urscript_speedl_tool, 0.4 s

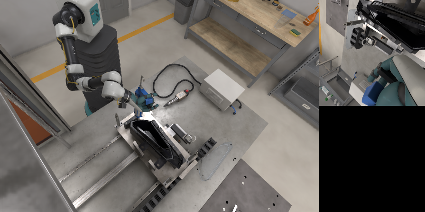R 63 731 455, 94 -2 35, 15 92 -37, 30, tips 11 11 126, 20 74 127, 5 40 108, -11 40 109, -30 62 111. Base. Camera 1182, 10 86 50, 99 -11 0

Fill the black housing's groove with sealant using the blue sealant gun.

speedl(in_tool([0.000, 0.000, 0.000, 0.00, 0.00, 0.00]), a=5)
rq_move(154)
set_thumb([-0.003, 0.000, 0.000])
set_index([0.001, 0.040, -0.003])
set_middle([0.000, 0.028, 0.018])
set_ring([0.000, 0.000, 0.000])
set_little([0.000, 0.000, 0.000])
set_base([0.000, 0.000, 0.000])
